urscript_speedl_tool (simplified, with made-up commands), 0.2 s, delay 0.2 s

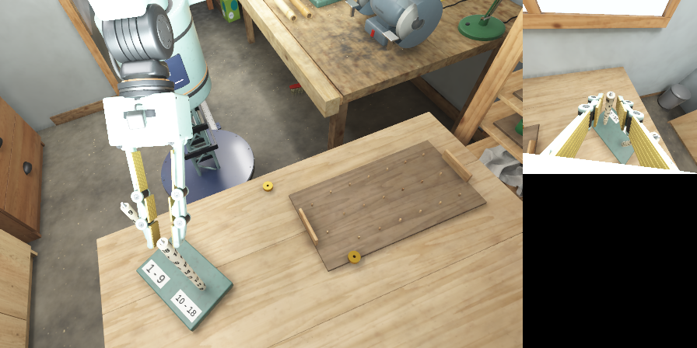R -235 515 251, -1 71 -71, -100 0 1, 34. Camera 805, -10 81 58, 99 12 0

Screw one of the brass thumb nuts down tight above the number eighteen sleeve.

speedl(in_tool([-0.050, 0.001, -0.049, 0.01, -0.01, -0.02]), a=5)
rq_move(206)
